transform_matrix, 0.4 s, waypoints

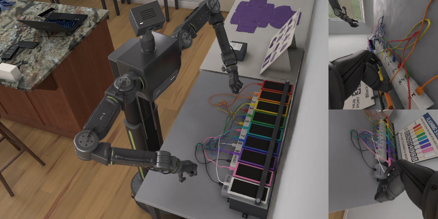R 444 -285 184, 25 -7 -97, 28 96 0, 22, tips 13 16 90, 13 63 91, 5 37 62, -8 34 56, -18 33 50. L 343 370 118, 69 11 -72, -15 99 0, 20, tips 14 -16 90, 14 -62 91, 6 -37 62, -8 -34 56, -18 -33 50. Base. Camera 918 -864 1370, -49 51 -71, 79 60 -11
right matrix: -0.928 0.276 0.249 0.444 0.266 0.961 -0.073 -0.285 -0.259 -0.001 -0.966 0.184; gripper: 0.022; thumb: 0.013 0.016 0.090; index: 0.013 0.063 0.091; middle: 0.005 0.037 0.062; ring: -0.008 0.034 0.056; little: -0.018 0.033 0.050
left matrix: -0.708 -0.155 0.689 0.343 -0.110 0.988 0.109 0.370 -0.697 0.001 -0.717 0.118; gripper: 0.020; thumb: 0.014 -0.016 0.090; index: 0.014 -0.062 0.091; middle: 0.006 -0.037 0.062; ring: -0.008 -0.034 0.056; little: -0.018 -0.033 0.050
base: 0.000 0.000 0.000

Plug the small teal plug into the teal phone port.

right matrix: -0.927 0.277 0.251 0.444 0.268 0.961 -0.070 -0.285 -0.261 0.002 -0.965 0.184; thumb: 0.013 0.015 0.090; index: 0.013 0.064 0.091; little: -0.018 0.033 0.049
left matrix: -0.707 -0.166 0.687 0.289 -0.121 0.986 0.114 0.376 -0.696 -0.003 -0.718 0.169; gripper: 0.022; thumb: 0.014 -0.015 0.090; index: 0.014 -0.063 0.091; little: -0.017 -0.033 0.050
